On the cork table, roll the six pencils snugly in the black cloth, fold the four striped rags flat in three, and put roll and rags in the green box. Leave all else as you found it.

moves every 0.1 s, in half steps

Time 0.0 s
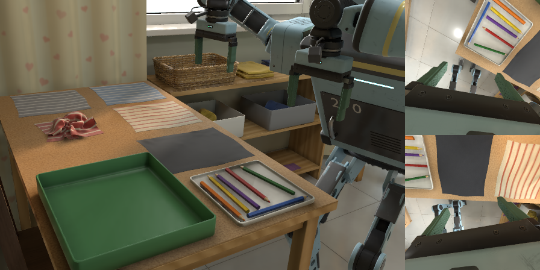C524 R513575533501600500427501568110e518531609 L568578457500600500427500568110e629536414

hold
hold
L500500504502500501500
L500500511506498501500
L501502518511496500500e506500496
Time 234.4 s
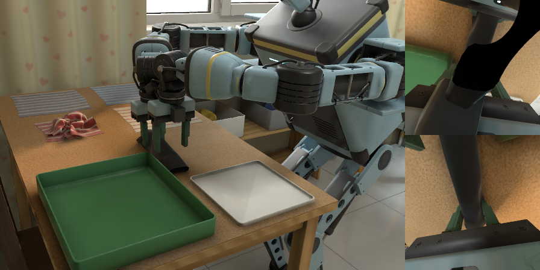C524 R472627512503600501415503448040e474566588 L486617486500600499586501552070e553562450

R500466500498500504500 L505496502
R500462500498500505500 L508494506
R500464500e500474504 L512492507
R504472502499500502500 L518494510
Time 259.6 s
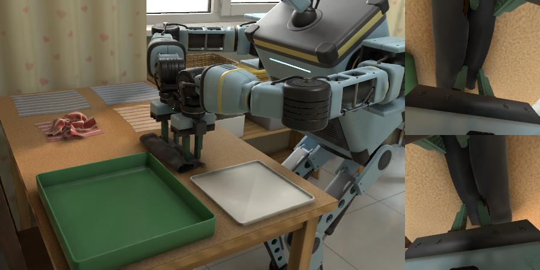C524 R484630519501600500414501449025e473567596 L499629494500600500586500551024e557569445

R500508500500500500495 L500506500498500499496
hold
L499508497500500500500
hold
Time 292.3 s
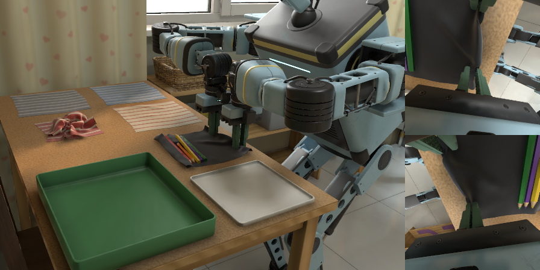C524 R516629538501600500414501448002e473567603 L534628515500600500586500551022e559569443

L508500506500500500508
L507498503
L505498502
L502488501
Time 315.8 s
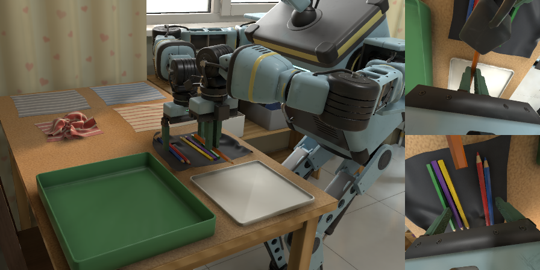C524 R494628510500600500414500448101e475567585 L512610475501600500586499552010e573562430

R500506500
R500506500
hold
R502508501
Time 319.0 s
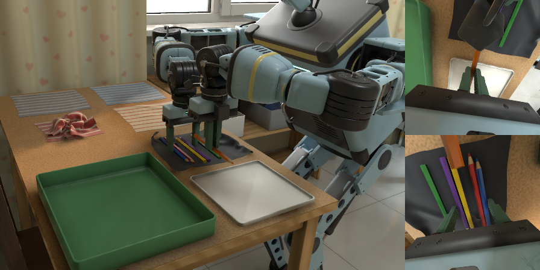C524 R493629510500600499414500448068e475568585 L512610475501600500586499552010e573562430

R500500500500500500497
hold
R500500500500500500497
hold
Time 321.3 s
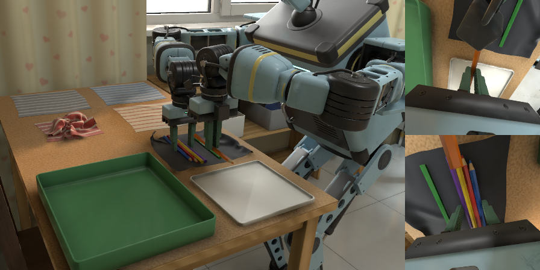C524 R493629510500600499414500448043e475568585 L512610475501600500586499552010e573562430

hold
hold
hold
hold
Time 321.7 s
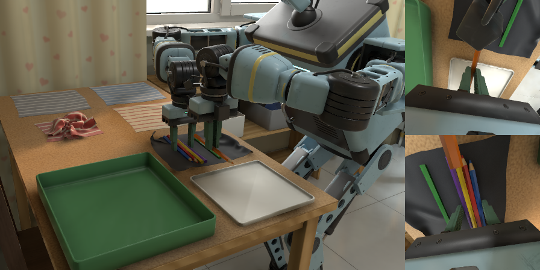C524 R493629510500600499414500448043e475568585 L512610475501600500586499552010e573562430

hold
hold
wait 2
R505500502
R509500504
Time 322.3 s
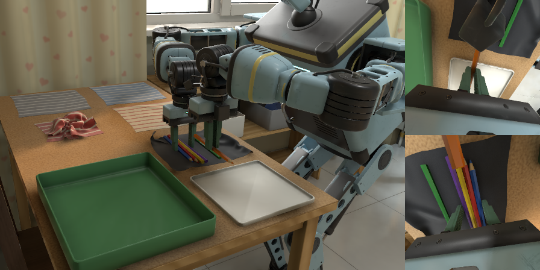C524 R494629510500600499414500448043e475568585 L512610475501600500586499552010e573562430

R510500507
R508500506
R507500505
R507500505
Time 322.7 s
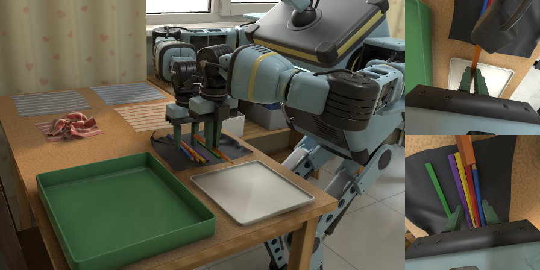C524 R495629511500600499414500448043e475568586 L512610475501600500586499552010e573562430

R507500505
R507500503
R507500503
R505500502e498492504
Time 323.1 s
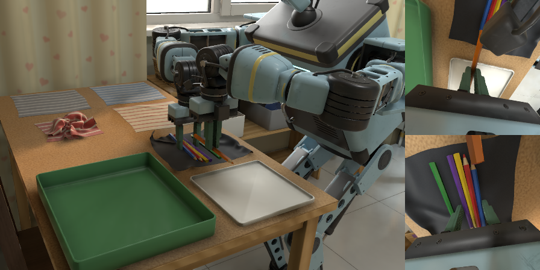C524 R497629512500600499414500448043e475568586 L512610475501600500586499552010e573562430

R503500503
R503500503
R504500502
R504500502
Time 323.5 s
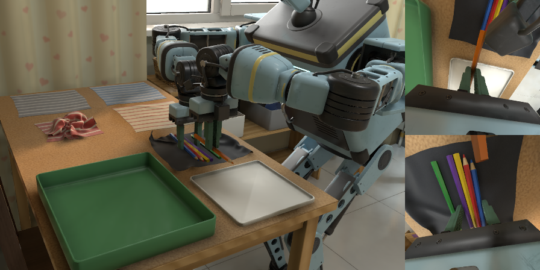C524 R498629512500600499414500448043e474567587 L512610475501600500586499552010e573562429

hold
R502500501500500500503
hold
R500500500500500500503
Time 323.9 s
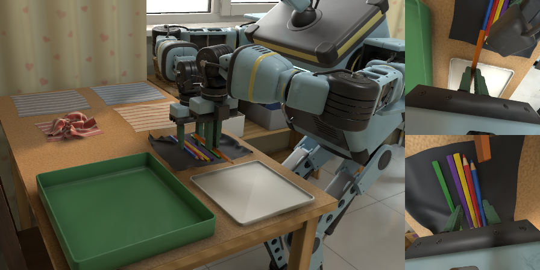C524 R498629513500600499414500448049e474567587 L512610475501600500586499552010e573562429

hold
hold
R500496500
R500490500
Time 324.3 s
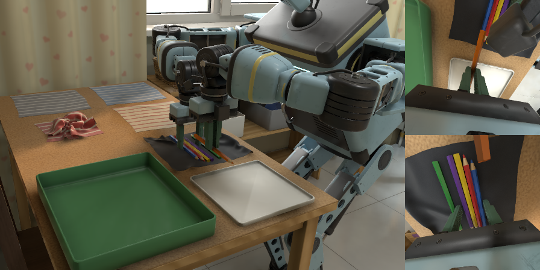C524 R498629513500600499414500448049e474567587 L512610475501600500586499552010e573562429

R500484500
R500482500
R500484500
R500488500500500500497
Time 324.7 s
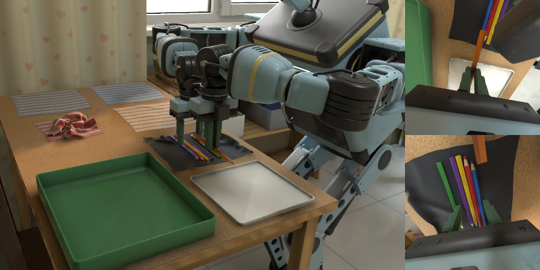C524 R498625513500600499414500448049e474566587 L512610475501600500586499552010e573562429

R504494502
R510498502500500500497
R518500504500498500500
R525502507500498500497
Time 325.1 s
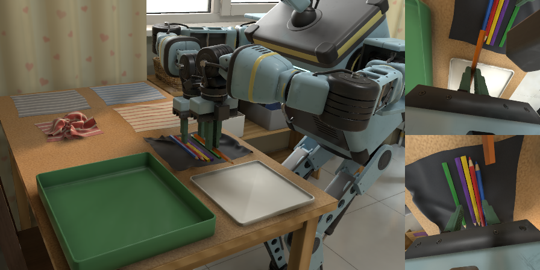C524 R501624513500600499415500448040e474565587 L512610475501600500586499552010e573562429

R530502507500498500500
R530502507500498500497
R528500506500498500500
R527500508500498500497
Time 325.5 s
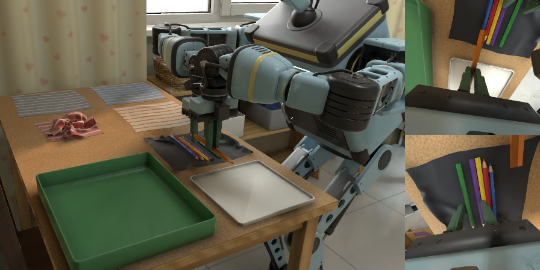C524 R507625515500600499416499446034e475566586 L512610475501600500586499552010e573562429

R522502505
R514502504500498500497
hold
R502500501501500498497
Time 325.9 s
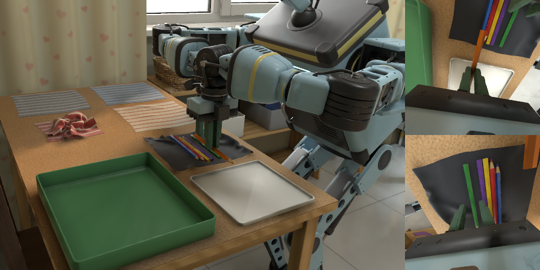C524 R509625515500600499416499446028e475566585 L512610475501600500586499552010e573562429

hold
hold
R500502500500504500497
R498506499500506500500
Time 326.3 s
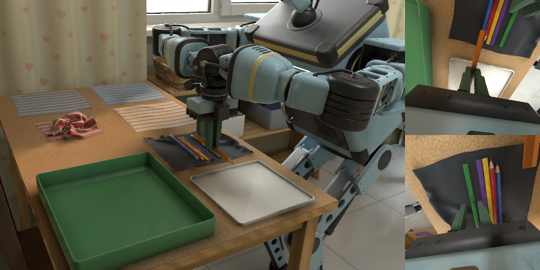C524 R510625515500600499415500447025e475566585 L512610475501600500586499552010e573562429

R498506499500506500497
R498506499500506500500e501496498
R500506500500504500497
R500506500
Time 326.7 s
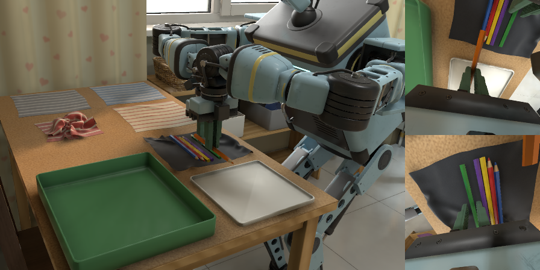C524 R509627515500600499413500450019e475566585 L512610475501600500586499552010e573562430

R500508500
R500508500
R500508500
R500508500
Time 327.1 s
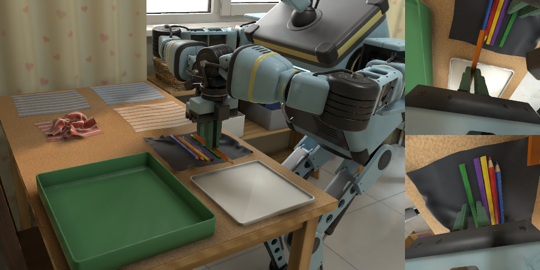C524 R509628515500600500413500450019e475567585 L512610475501600500586499552010e573562430

R500506500
R500504500
hold
hold
R500500500500500500497
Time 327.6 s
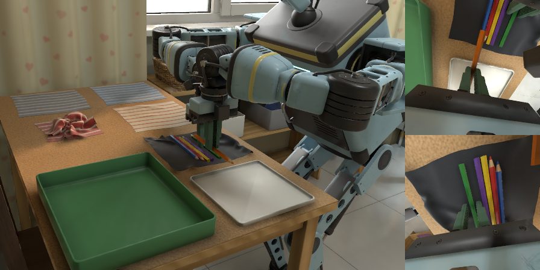C524 R509629515500600500413500450019e475568585 L512610475501600500586499552010e573562430

hold
R500500500500500500497
R500500500500500500497
hold
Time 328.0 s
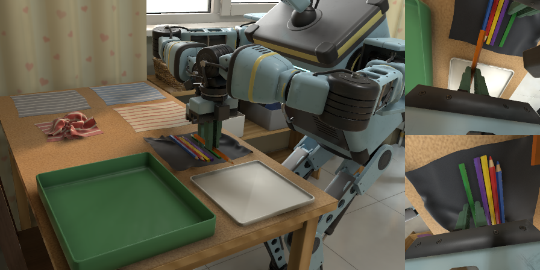C524 R509629515500600500413500450013e475568585 L512610475501600500586499552010e573562430

R500500500500500500497
hold
R500500500500500500497
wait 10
R500492500
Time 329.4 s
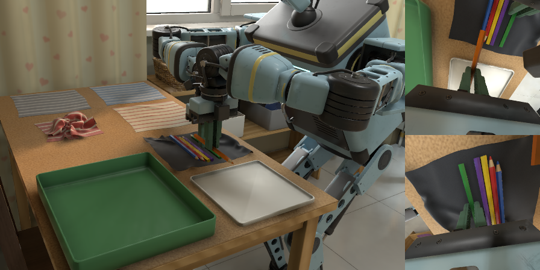C524 R509629515500600500413500450010e475568585 L512610475501600500586499552010e573562430

R500484500
R500480500
R500484500
R500488500
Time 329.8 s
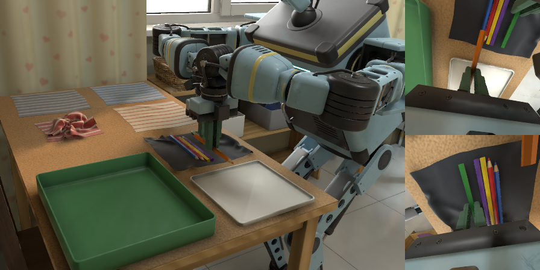C524 R509626515500600500413500450010e475566585 L512610475501600500586499552010e573562430

R498492499
R495494498
R489498495
R481500489
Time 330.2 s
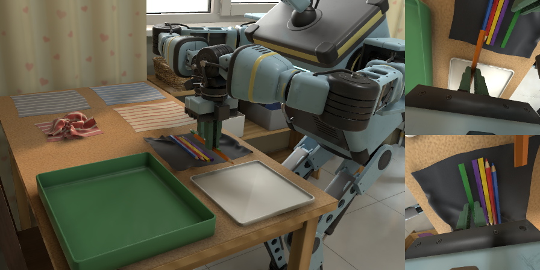C524 R508624515500600500413500450010e475565585 L512610475501600500586499552010e573562430

R471500485
R467500486499498502500
R465500485
R467500486500498500500
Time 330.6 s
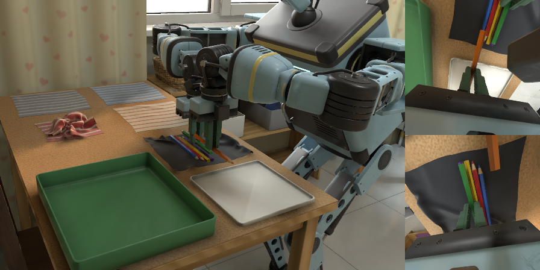C524 R501624512500600499414499449010e475566585 L512610475501600500586499552010e573562429

R470500485
R477500488500498500500e501494494
R485500494
R493500497
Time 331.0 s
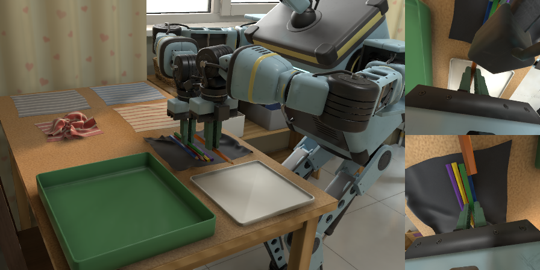C524 R496624509500600500414500448010e475565584 L512611475501600500586499552010e573562429

R496502498
R500506500
R500506500
R500506500
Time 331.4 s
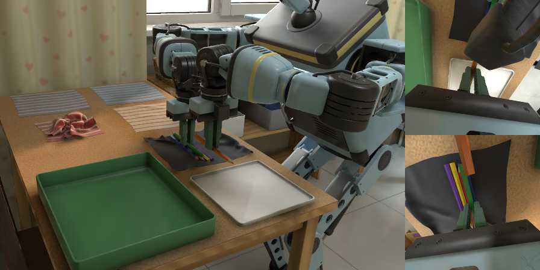C524 R496625509500600499414500448010e475566584 L512610475501600500586499552010e573562429

hold
hold
R500500500
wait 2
R500502500
R500504500
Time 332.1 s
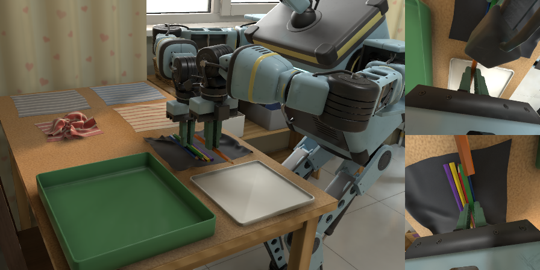C524 R496626509500600499414500448010e475566584 L512610475501600500586499552010e573562429

hold
R502502501
R502502501
hold
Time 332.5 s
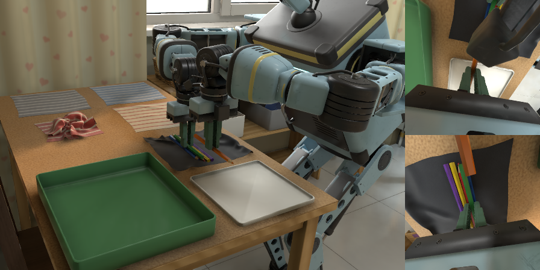C524 R496626509500600499414500448010e475566584 L512610475501600500586499552010e573562429

hold
hold
R500502500
hold
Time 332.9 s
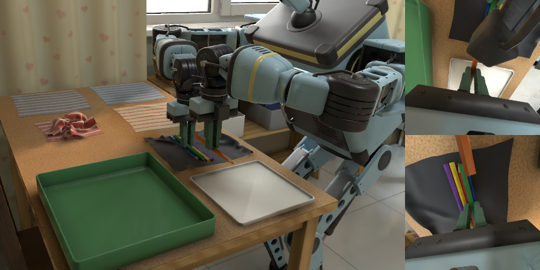C524 R496627509500600500414500448010e475566584 L512610475501600500586499552010e573562429

hold
hold
hold
R498502499500500500504
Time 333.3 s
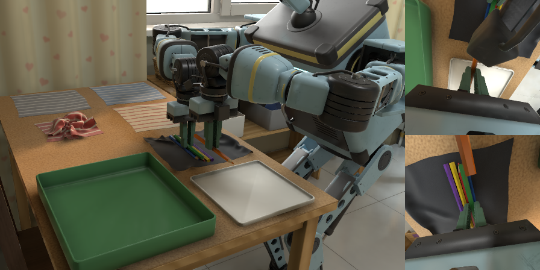C524 R496627509500600500414500448010e475567584 L512610475501600500586499552010e573562429

hold
hold
hold
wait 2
R500498500500500500503
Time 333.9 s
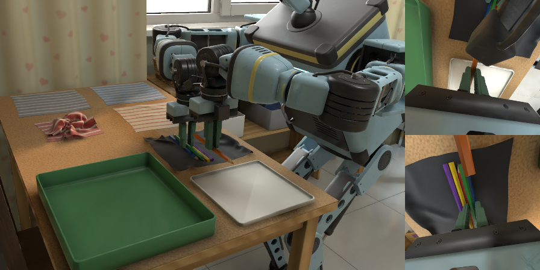C524 R496627509500600500414500448014e475567584 L512610475501600500586499552010e573562429

R500494500
R500490500
R500488500
R500486500
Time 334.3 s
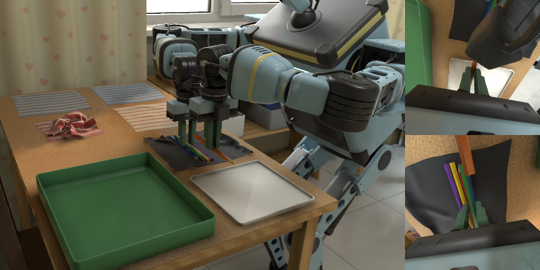C524 R496625509500600500414500448017e475566584 L512610475501600500586499552010e573562429

R500486500
R496488505
R489490510
R476490520500500500505
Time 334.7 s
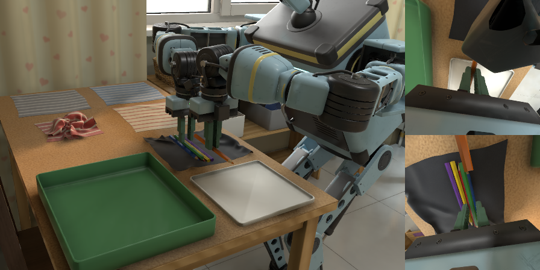C524 R495622510500600500414500448017e475565585 L512610475501600500586499552010e573562429

R465490530
R452488540500500500505e492492549
R444488548e493488556
R441490551500500500506
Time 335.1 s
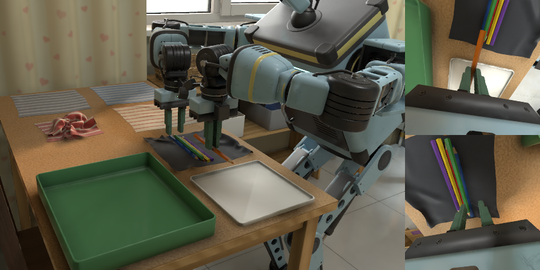C524 R485620518500600499414500448027e473563595 L512610475501600500586499552010e573562429

R441492551
R442492547500500500504
R449492543
R458494536
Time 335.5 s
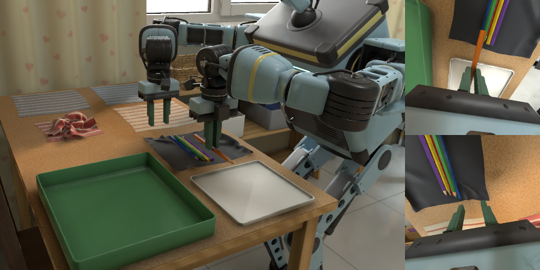C524 R473618528500600499414500448037e473563607 L512610475501600500586499552010e573562429

R470496524
R483498514
hold
hold
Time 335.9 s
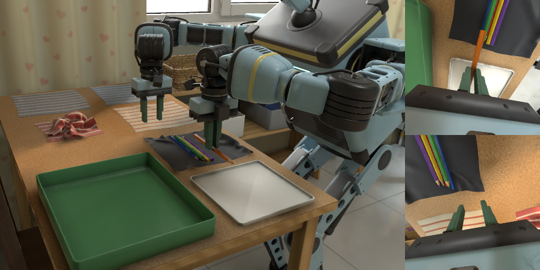C524 R469617532500600499414500448037e473563610 L512610475501600500586499552010e573562429

hold
L489506530
L480512561
L475516572
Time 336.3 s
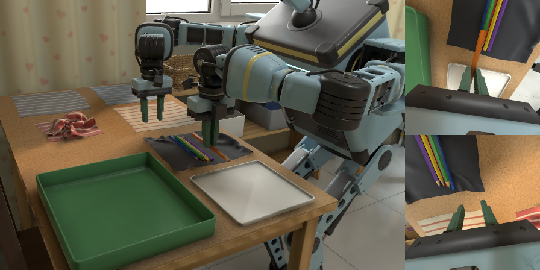C524 R469617532500600499414500448037e473563610 L510612481501600500586499552010e569563433

L477516568499500502500
L479514563e458500541
Re500492500 L481514559
L480512555
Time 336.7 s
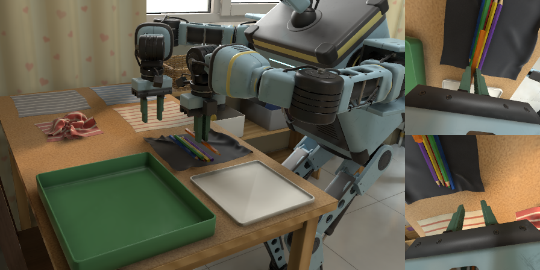C524 R469618532500600499414500448037e473563610 L505615495500600500586500552010e560563442

L483512549
L488512543
L490512537
L491512531
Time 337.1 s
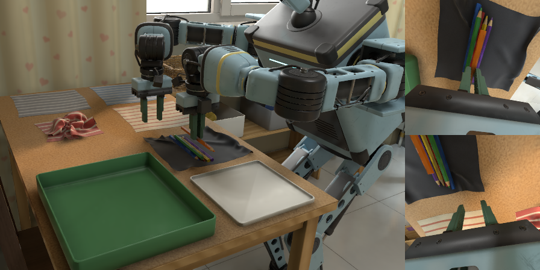C524 R469617532500600499414500448037e473562610 L502617504500600500586500552010e554565449

L492512523
L497512516
L500512515
L499512513
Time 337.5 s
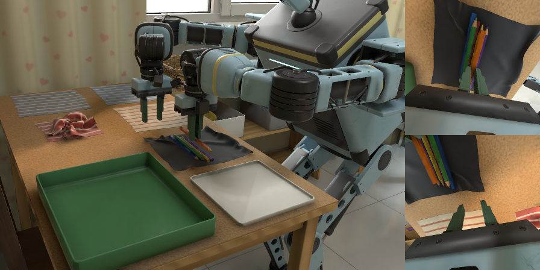C524 R469617532500600499414500448037e473562610 L501620509500600500586500552010e552567452

L498512510
L499510508
L500510509
L500510509499500502500
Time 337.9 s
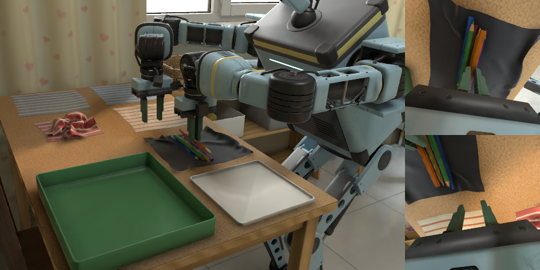C524 R469617532500600499414500448037e473562610 L501622511500600500586500552010e551568453

L499508506
L500506504
hold
hold
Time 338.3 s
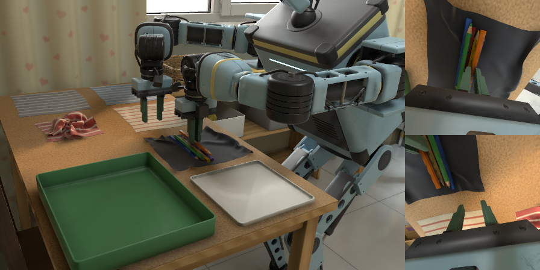C524 R469617532500600499414500448037e473562610 L501624512500600500586500552010e551569454

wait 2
L500502500
hold
L498504499
hold
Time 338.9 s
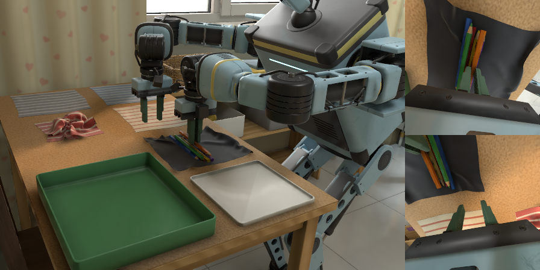C524 R469617532500600499414500448037e473562610 L501624512500600500586500552010e551569454

L500504500
hold
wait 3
L498502499
hold
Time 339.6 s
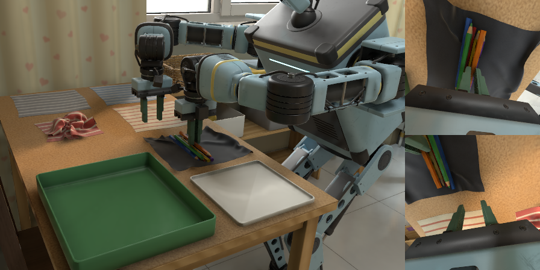C524 R469617532500600499414500448037e473562610 L501625512500600500586501552010e551570454

L500502500
hold
L500502500
hold
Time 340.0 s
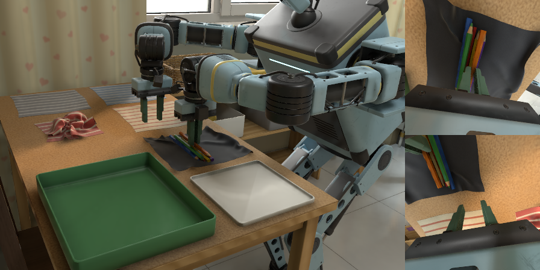C524 R469617532500600499414500448037e473562610 L501625512500600500586500552010e551570454

L500502500
L500502500
hold
L500500500
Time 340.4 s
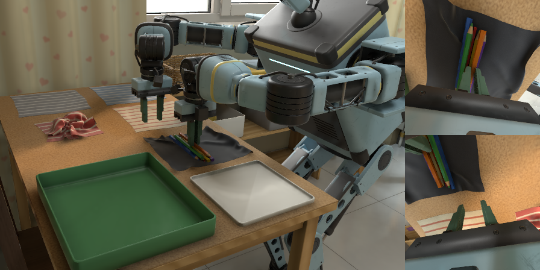C524 R469617532500600499414500448037e473562610 L500626512500600500586500552010e551570454

hold
hold
hold
hold
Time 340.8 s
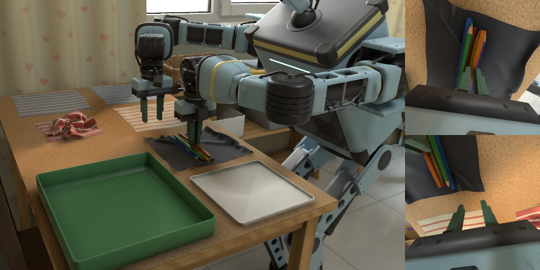C524 R469617532500600499414500448037e473562610 L501626512500600500586500552010e551570454

hold
L500500500500500500503
hold
L502500501
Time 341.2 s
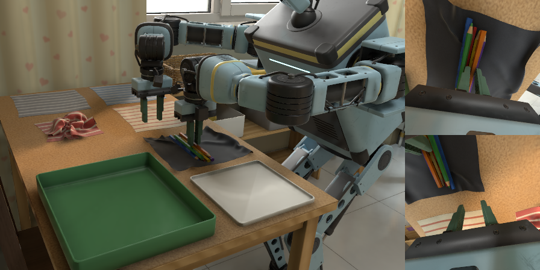C524 R469617532500600499414500448037e473562610 L501626512500600500586500552013e551570454

hold
hold
hold
L500498500500502500503
